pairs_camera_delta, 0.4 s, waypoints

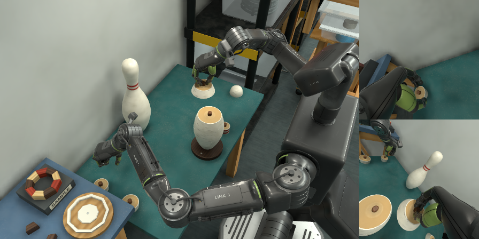R 94 -145 1273, 2 67 74, -99 -9 10, 8, tips 15 36 124, 24 58 125, 7 59 125, -10 43 56, -22 42 51. L -258 157 1226, 1 68 73, 99 10 -11, 34, tips 15 -22 124, 24 -71 125, 6 -71 125, -10 -40 66, -21 -39 59. Base. Camera 1128, -1 -68 -74

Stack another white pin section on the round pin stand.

R: position x=+11 y=+43 z=-41 rotation rx=-0.2 ry=-0.2 rz=-0.4 grip=-8 thumb thumb_x=+1 thumb_y=+12 thumb_z=-4 index index_x=-1 index_y=-6 index_z=-2 middle middle_x=+0 middle_y=-6 middle_z=-3 ring ring_x=+0 ring_y=+0 ring_z=+0 little little_x=+0 little_y=+0 little_z=+0 | L: position x=+0 y=+0 z=+0 grip=+1 thumb thumb_x=+0 thumb_y=+0 thumb_z=+0 index index_x=+0 index_y=+0 index_z=+0 middle middle_x=+0 middle_y=+0 middle_z=+0 ring ring_x=+0 ring_y=+0 ring_z=-1 little little_x=+0 little_y=+0 little_z=+0 | base forward=+0 left=+0 turn_left=+0.0
